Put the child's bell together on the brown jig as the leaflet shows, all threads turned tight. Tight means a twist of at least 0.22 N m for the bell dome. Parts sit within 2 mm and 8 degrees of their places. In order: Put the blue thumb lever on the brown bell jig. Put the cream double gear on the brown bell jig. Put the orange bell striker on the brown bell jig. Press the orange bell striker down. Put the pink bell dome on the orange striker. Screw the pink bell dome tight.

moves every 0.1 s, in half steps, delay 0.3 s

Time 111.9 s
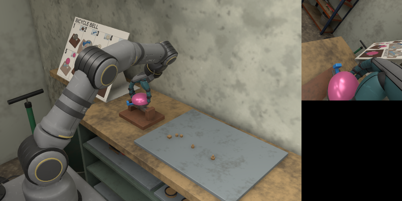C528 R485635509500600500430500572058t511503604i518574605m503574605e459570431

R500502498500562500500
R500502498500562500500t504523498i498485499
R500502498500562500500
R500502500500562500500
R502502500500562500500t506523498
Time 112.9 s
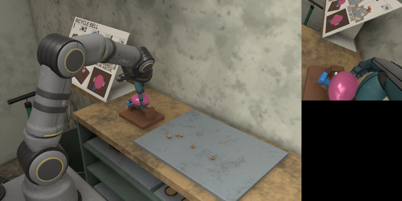C528 R485635509500600500505500600058t509504604i518574605m503575605e442560423

hold
hold
R498500500500508500500
R498500500500516500500t503522499
R498500500500522500500
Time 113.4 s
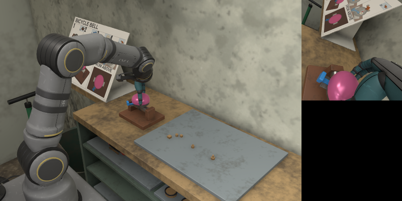C528 R485635508500600500499500600058t515504604i517575605m503574605e444561423

R500500500500524500500
R500502500500524500500
R502500500500498500500t508523498m501493500
hold
R502500500
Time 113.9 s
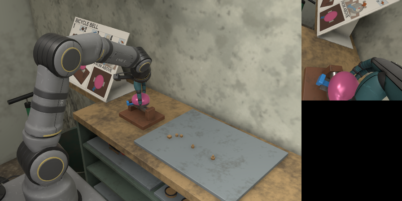C528 R485635509500600500511500599058t510504605i518574605m503574605e442560423

hold
hold
Rt506520499i498487500m500495500
Rt503508500i499495500m500498500
Rt500499500i500501500m500501500
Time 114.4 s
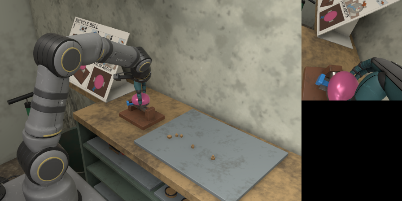C528 R485635509500600500507500600062t511501604i518576605m503576605e443560423

hold
Rt500499500i500502500m500502500
Rt501498500i500502500m500502500
Rt501496500i500505500m500505500
Rt501492500i500507500m500507500
Rt501495500
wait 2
R502486500
R502470498
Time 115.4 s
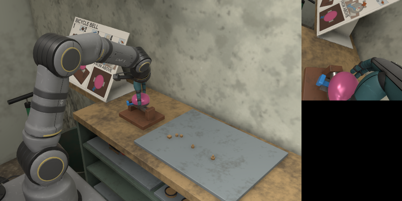C528 R485635509500600500507500600076t513495605i518584605m503583605e443560423

R500446498
R498426494
R487416478
R475414457
R464426439
R458440433
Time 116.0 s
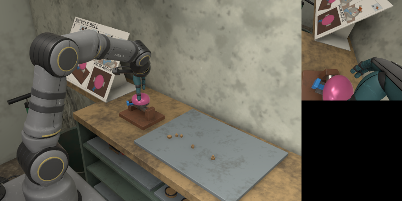C528 R484624508501600500507500600076t513495604i518584605m503583605e439559420

R462456439
R468470451
R481482469
hold
hold
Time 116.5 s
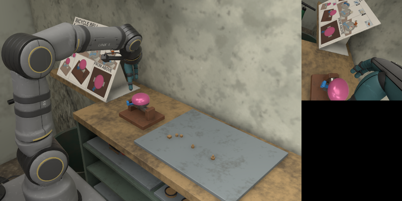C528 R476612496501600500507500600076t513495604i518584605m503583605e427556411

R502498498
hold
hold
hold
hold
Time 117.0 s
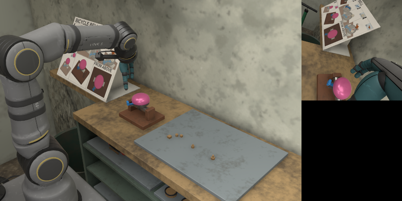C528 R475611494500600500507500600076t513495604i518584605m503583605e425556409

hold
hold
hold
hold
hold
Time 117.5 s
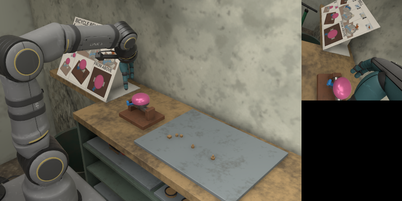C528 R475611494500600500507500600076t513495604i518584605m503583605e425556409

done
